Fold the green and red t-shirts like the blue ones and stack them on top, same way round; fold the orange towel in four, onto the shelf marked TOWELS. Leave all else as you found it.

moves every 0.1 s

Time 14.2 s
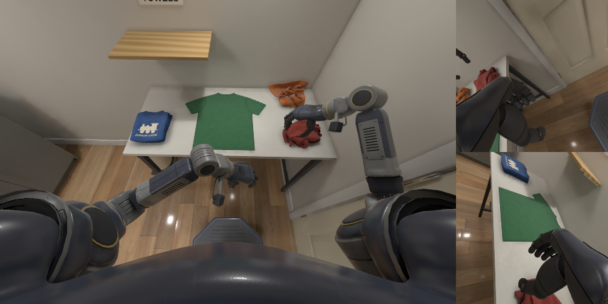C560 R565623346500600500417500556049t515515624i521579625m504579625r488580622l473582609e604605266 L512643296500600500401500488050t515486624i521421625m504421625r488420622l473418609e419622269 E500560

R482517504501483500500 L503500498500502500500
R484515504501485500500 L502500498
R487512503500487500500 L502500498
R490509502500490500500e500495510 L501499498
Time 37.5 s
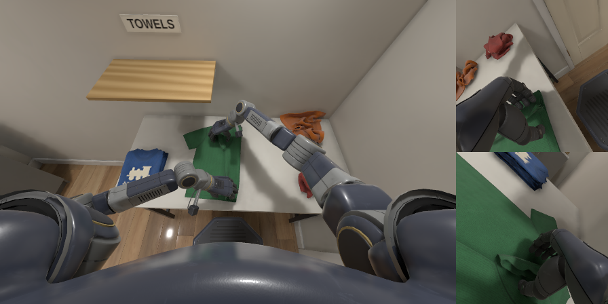C560 R488668365500600500400500500054t515512624i521581625m504581625r487581622l472584609e556600306 L494665291500600500400500500044t515482625i521424626m504423625r488423621l472421609e397609263 E500560

L502500499
R500499499t500506500i500495500m500495500r500495500 L503499499t500495500i500507500m500504501l500506500
R500499499t500504500i500495500m500495500r500495500l500495500 Lt500496500i500507500m500506500r500505500l500505500
Rt500504500m500495500r500495500l500494500 L502500499t500496500i500507500m500506500l500505500
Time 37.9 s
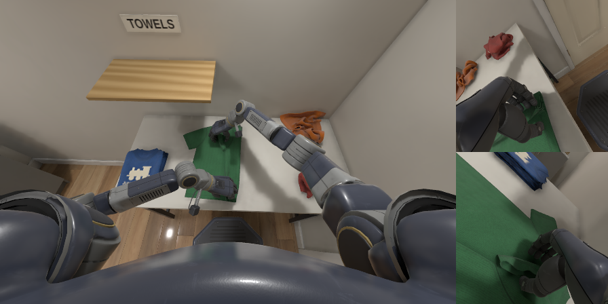C560 R488668365500600500400500500040t515519624i521574625m504575625r487575622l472576609e555600306 L495665291500600500400500500031t515477625i521433626m504430626r488430621l472429609e398610264 E500560

R500499499i500496500m500495500r500495500 L502500499t500496500i500507500m500506500r500504500l500505500
R499499499t500504500i500496500m500495500r500495500l500495500 L503500499t500495500i500507500m500506500r500504500l500505500
Rt500504500i500496500m500495500r500495500l500495500 Lt500495500i500507500m500506500r500504500l501505500
Ri500496500m500495500r500495500l501495500 L502499500t500495500i500507500m500506500r500504500l501505500
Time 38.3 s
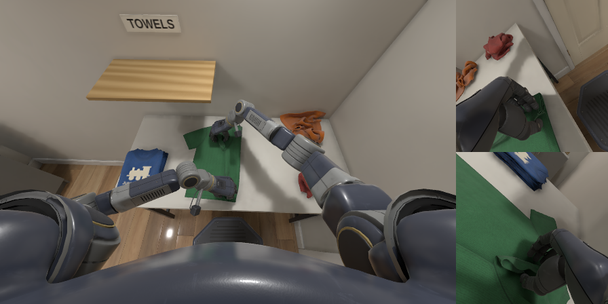C560 R487668365500600500400500500030t515523624i521570625m504568625r487568622l472569609e555600306 L496665291500600500400500500017t515471625i521441626m504437626r488435621l472435609e398610264 E500560

Rt500504500i500496500m500495500r500495500l501495500 L502499500t500495500i500507500m500506500r500504500l500505500
R500500499t500504500i500496500m500495500r500495500l500495500 L503500499t499495500i500507500m500506500r500504500l500505500
Rt500504500i500496500m500495500r500495500l500495500 L503500499t499495500i500508499m500506500r500504500l500505500
R499499499t499504500i500496500m500495500r500495500l500495500 Lt500495500i500508498m500506499r500505500l500505500
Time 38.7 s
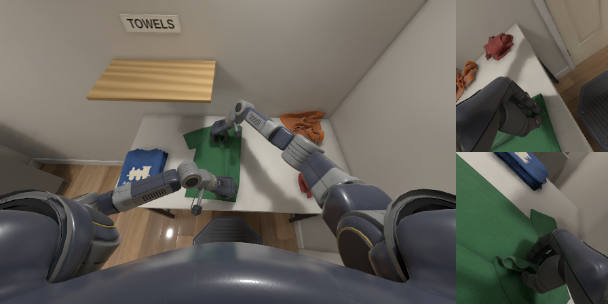C560 R487669365500600500400500500021t516527624i521565625m504562625r487562622l472563609e555600306 L497665291500600500400500500004t515465625i521449626m504444626r488440621l472442609e399611264 E500560

Rt499504500i500496500m500495500r500495500l500495500 L502500499t500494499m500506499r500505500l500505500
Rt500505500i500496500m500495500r500495500l500495500 Lt500494499m500506499r500505500l500505500
R500499498t500505500i500496500m500495500r500494500l500495500 Lt500494499m500505500r500505500l500505500
Rt500505500i500496500m500495500r500494500l500495500 Lt500495500m500505500r500505500l500505500
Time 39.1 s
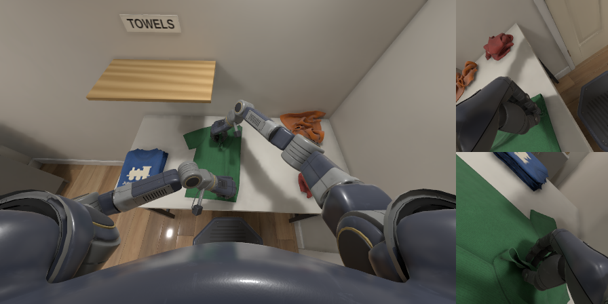C560 R487668365500600500400500500010t515533624i521560625m504556625r487556622l472557609e554600306 L497665291500600500400500500000t514462625i521452625m504451625r488446622l472448609e399611264 E500560

R500499499t500505500i500496500m500495500r500494500l500495500 Lt501495500r500505500l500504500
Rt500505500i500496500m500495500r500494500l500495500 Lt501494500r500505500
R500499499t500505500i500496500m500495500r500494500l500495500 Lt501492499r500505500
Rt500505500i500496500m500495500l501496500 Li500501500
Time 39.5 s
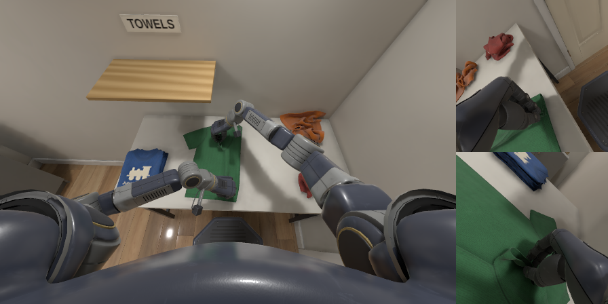C560 R487668365500600500400500500001t515537625i521556625m504552626r487550622l472552609e554600306 L497665291500600500400500500000t514460626i521451625m504452626r488451622l472451609e399611264 E500560

Rt500506500i500495500m500495500 Lt502481492i499510496m500505497
Rt500506500i500495500m500496499 Lt505467483i497518492m501510495
Rt500508499i500494499 Lt507457473i496525487m502513492
Rt500504499i500493499
